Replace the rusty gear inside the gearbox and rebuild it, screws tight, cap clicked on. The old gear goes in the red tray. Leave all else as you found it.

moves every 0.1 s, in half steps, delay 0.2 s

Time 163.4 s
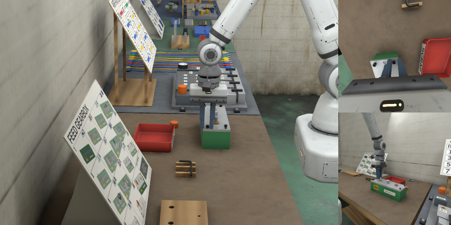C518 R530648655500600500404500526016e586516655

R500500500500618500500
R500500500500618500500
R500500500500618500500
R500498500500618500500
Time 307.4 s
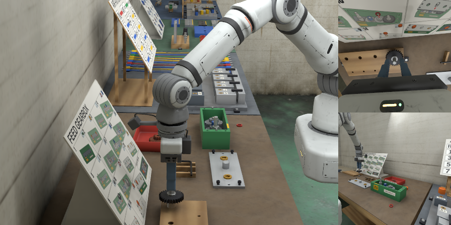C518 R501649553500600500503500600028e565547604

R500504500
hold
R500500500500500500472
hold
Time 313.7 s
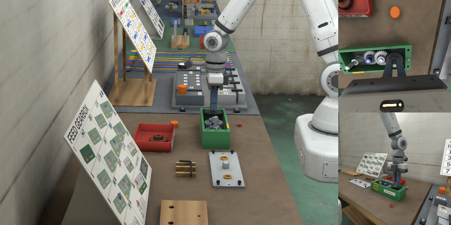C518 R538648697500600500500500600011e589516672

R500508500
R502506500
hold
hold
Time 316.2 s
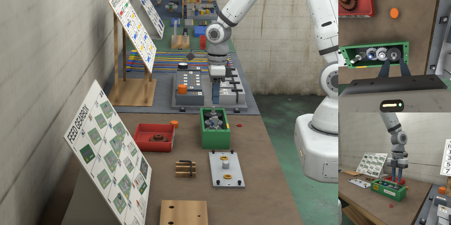C518 R541641698500600500500500600033e598512670

R584542529
R558556521
R532564510
R512566504
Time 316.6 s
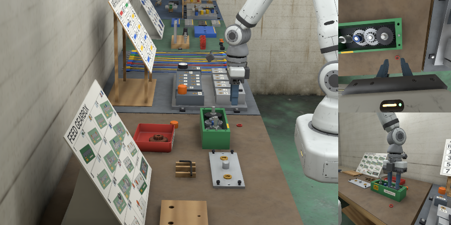C518 R559647704499600500500500600033e601512674

R502558502
R500540500
R500522500
R500508500
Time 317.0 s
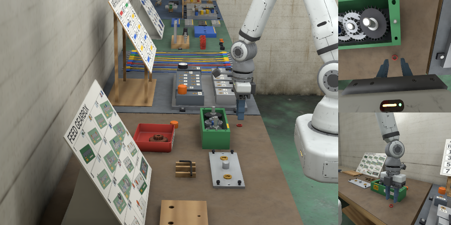C518 R562660705500600500500500600033e591517682

R500502500
hold
hold
hold
R502502500
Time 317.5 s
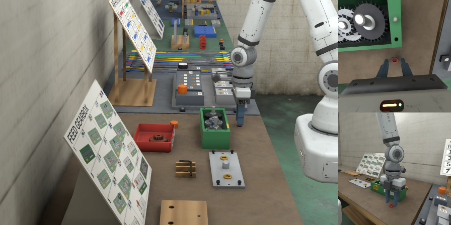C518 R562662705500600500500500600033e590518683

R502506500
R502512500
R500514500
R500512500
R500508500
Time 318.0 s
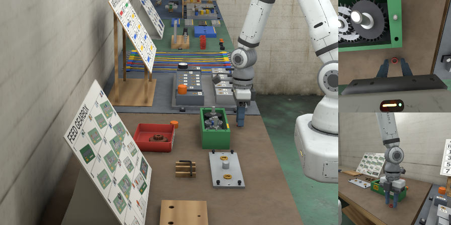C518 R562665705500600500500500600033e589519684

hold
hold
hold
R500500500500500500467
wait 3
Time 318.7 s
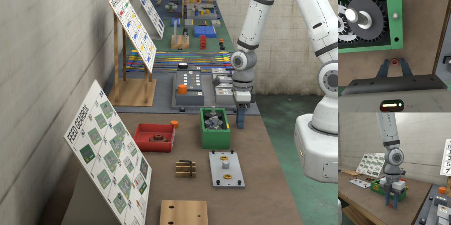C518 R562666705500600500500500600032e588520685

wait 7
R500502502
hold
hold
R500488500
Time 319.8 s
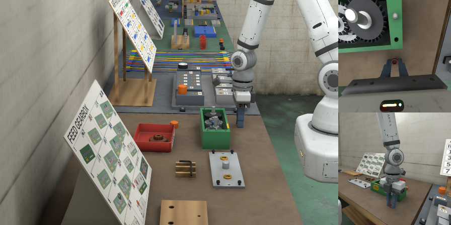C518 R562666705500600500500500600019e588520685

R500472500500502500500
R498450496500504500500
R492436494500510500500
R478428484500520500500
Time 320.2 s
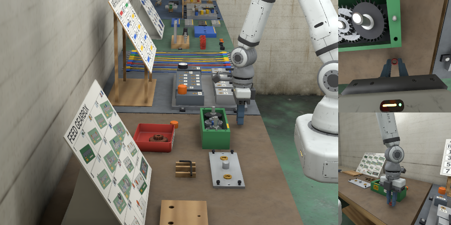C518 R562660705500600500502500600019e593517681

R464428472500528498500
R450438462500530498500
R440452455498532500500
R438468453498534502500
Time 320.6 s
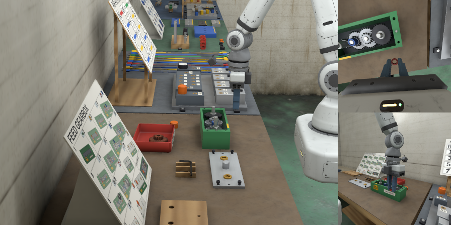C518 R555645699501600501520499598019e601511670

R440484453498532502500
R446502458498532500500
R456516468500530500500
R472532480500522500500
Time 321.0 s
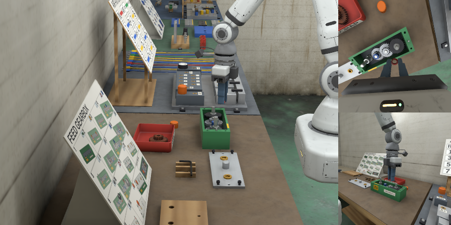C518 R542641689501600500544500590019e598512666

R486540490500514502500
R496534498
R500520500
R500508500
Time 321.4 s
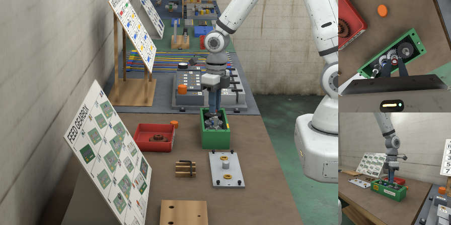C518 R538648687500600500554500584019e590515668

hold
hold
R502500500
hold
hold
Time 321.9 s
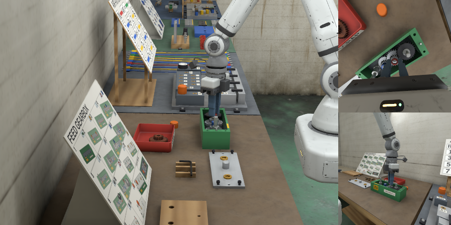C518 R538649686500600500554500584019e589515668

hold
R500502500
R500506498
R502512498
R502514500
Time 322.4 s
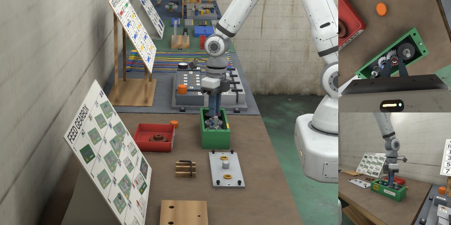C518 R538650686500600500554500584019e589515668

R502512500
R500508500
hold
hold
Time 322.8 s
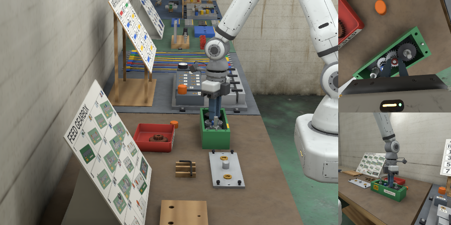C518 R538652686500600500554500584019e587516669

R500500500500500500511
hold
hold
hold
hold
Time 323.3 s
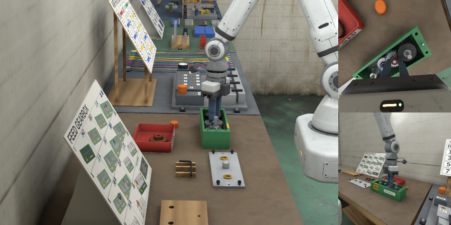C518 R538652686500600500554500584029e587516669

hold
R500486500
R502472500500500500506
R502460496500498500500
R500454488500496500500
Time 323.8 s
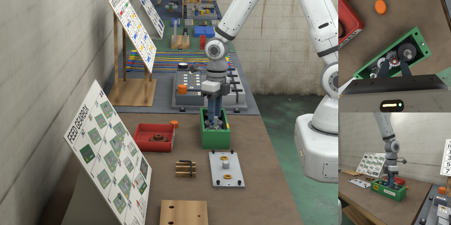C518 R538651686500600500554500584030e589515668

R500454470500490500500
R502458450500486500500
R503466430498484500500
R503478418498482500500
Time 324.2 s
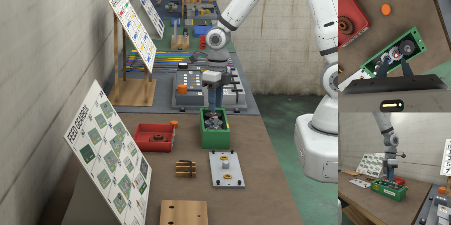C518 R538641682500600500550500587036e598511663

R503490414500482498500
R503498412500482500500
R503508412498484500500
R503516412498484500500
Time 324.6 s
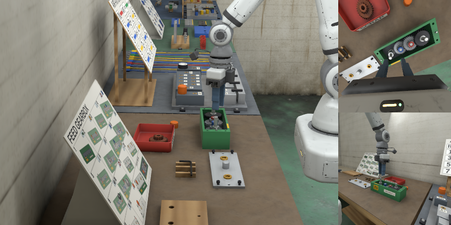C518 R539637664500600501538499593036e602510656

R503526412498482500500
R503532410498482500500
R503536410498482500500
R503540412498482500500
